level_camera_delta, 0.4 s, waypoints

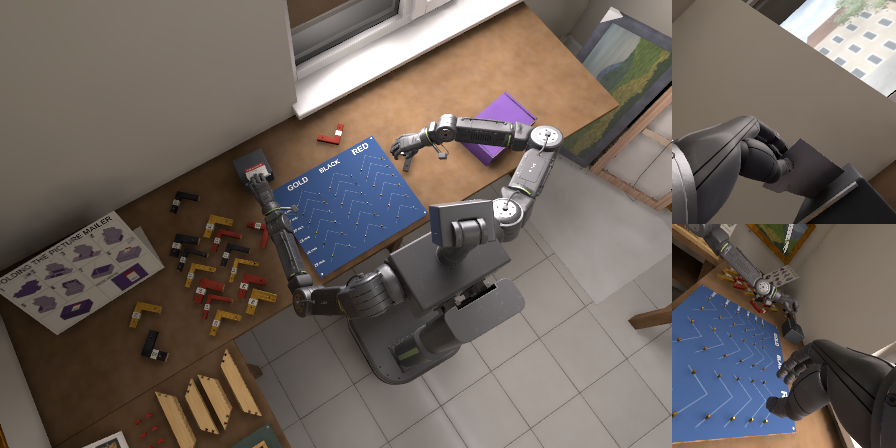R 223 1496 756, -17 99 -1, -98 -17 -6, 26, tips 13 20 105, 18 58 105, 3 59 105, -10 59 103, -23 61 92. L -280 1546 699, -40 47 79, 21 88 -42, 0, tips 13 -39 103, 18 -46 105, 3 -46 105, -10 -45 101, -23 -44 92. Base. Camera 2444, -1 95 32, 100 1 0

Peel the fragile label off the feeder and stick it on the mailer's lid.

R500500500500500500499t500501500i500500500m500500500r500500500l500500500 L546436470502499501500t502482491i498513495m501507496r500501500l500500500 B500500500
